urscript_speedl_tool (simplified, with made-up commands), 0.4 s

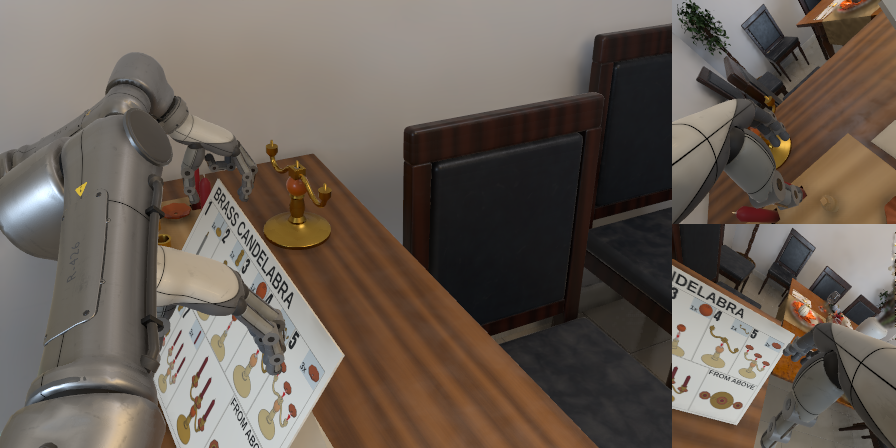R -116 517 573, 1 100 0, 97 -1 25, 104, tips 9 -10 133, 25 112 135, 7 113 135, -11 113 131. L -183 647 1122, 2 100 2, -96 2 -27, 65, tips 12 -10 134, 26 -91 136, 7 -91 135, -11 -43 71. Base. Camera 806, 1 53 85, 100 -2 0

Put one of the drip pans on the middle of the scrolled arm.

right: speedl(in_tool([-0.001, 0.000, 0.000, 0.00, 0.00, 0.00]), a=5)
right: rq_move(0)
right: set_thumb([0.000, 0.000, 0.000])
right: set_index([0.000, 0.000, 0.000])
right: set_middle([0.000, 0.000, 0.000])
right: set_ring([0.000, 0.000, 0.000])
left: speedl(in_tool([0.142, 0.162, 0.074, -0.01, 0.01, 0.29]), a=5)
left: rq_move(95)
left: set_thumb([0.000, 0.000, 0.000])
left: set_index([0.000, 0.000, 0.000])
left: set_middle([0.000, 0.000, 0.000])
left: set_ring([0.000, 0.000, 0.000])
set_base([0.000, 0.000, 0.000])
